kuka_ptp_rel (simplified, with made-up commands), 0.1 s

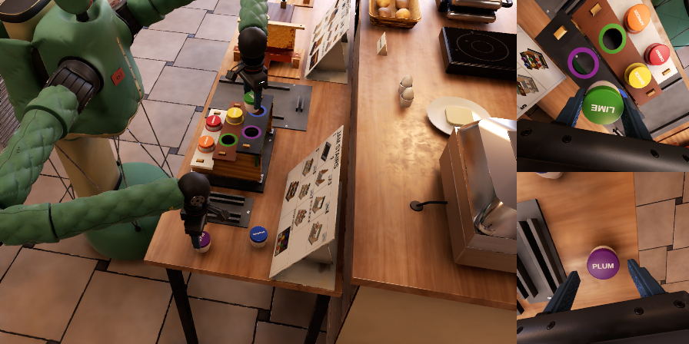R joints -37 94 37 117 93 -88 28, 593 -567 73, 0 1 -100, 4 -100 -1, 75. L joints 117 13 -98 97 115 -86 -60, 674 -163 267, 1 0 -100, -63 77 0, 54. Torso joints 521. Base. Camera 863 -1237 1150, -10 65 -75, 98 17 2

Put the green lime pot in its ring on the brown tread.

L: PTP_REL {A1 -0.58, A2 -0.94, A3 1.10, A4 0.83, A5 -0.52, A6 -0.21, A7 -4.70}
L: GRIP(47.9)
